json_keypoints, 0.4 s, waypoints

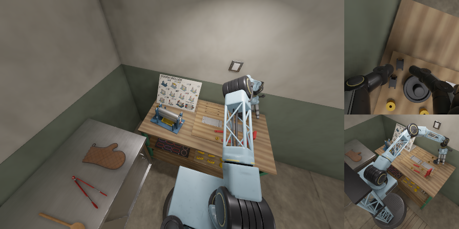R 920 -256 954, 7 -29 -95, -97 -24 0, 31, tips 0 -29 176, 30 125 157, 0 26 178, -30 123 158. Base. Head 17 52. Camera 13 248 1775, 59 17 -79, 29 -96 1
{"arm": {"points": [911.4, -220.7, 1068.0, 945.1, -249.6, 953.5, 895.2, -262.1, 953.6], "thumb": [0.0, -28.7, 175.7], "index": [30.3, 124.7, 156.8], "middle": [0.0, 26.0, 177.8], "ring": [-30.3, 123.4, 158.2]}, "base": [0.0, 0.0, 0.000], "head": [0.289, 0.901]}

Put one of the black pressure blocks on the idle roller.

{"arm": {"points": [910.8, -220.8, 1010.2, 945.3, -249.6, 896.0, 895.5, -262.0, 895.6], "thumb": [0.0, -28.9, 175.9], "index": [30.3, 124.8, 156.7], "middle": [0.0, 26.1, 178.0], "ring": [-30.3, 125.0, 156.7]}, "head": [0.287, 0.901]}
